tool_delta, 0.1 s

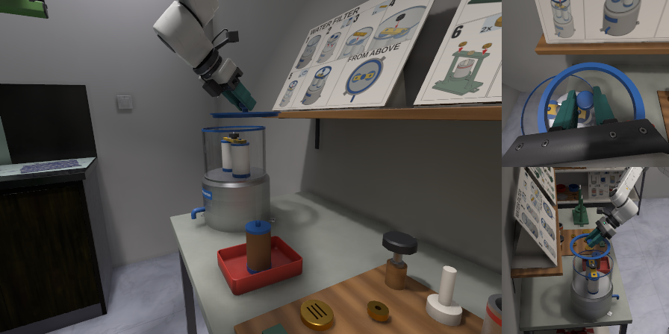R -13 -22 658, 59 65 48, 64 0 -77, 29. Camera 321, -1 22 98, 100 3 0

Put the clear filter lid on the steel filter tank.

R503451508502500499471
